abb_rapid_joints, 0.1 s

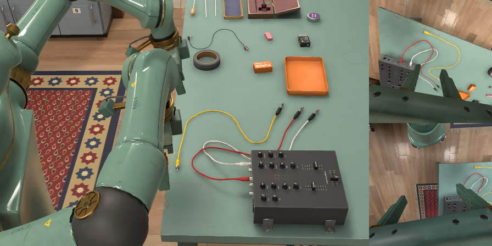R joints 132 19 -96 101 -93 108 -134, 410 -34 328, 0 0 -100, 0 100 0, 110. L joints 134 59 -113 113 130 -98 77, 485 284 261, 20 -2 -98, 8 100 -1, 44. Torso joints 285. Base. Camera 403 -680 1016, 7 73 -68, 99 -13 -5
T_ROB_R: MoveAbsJ [132.5,18.8,-96.2,101.2,-93.2,108.2,-134.3], vmax, fine, tool0;
T_ROB_R: g_MoveTo 110.0;
T_ROB_L: MoveAbsJ [133.6,58.7,-112.9,113.1,129.6,-97.6,76.5], vmax, fine, tool0;
T_ROB_L: g_MoveTo 43.9;
Set_torso [284.9];
Set_base [0.0,0.0,0.0];

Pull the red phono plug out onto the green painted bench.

T_ROB_L: MoveAbsJ [127.4,54.5,-110.3,114.5,116.1,-87.0,77.6], vmax, fine, tool0;
T_ROB_L: g_MoveTo 37.9;
Set_base [-0.1,-0.1,0.0];
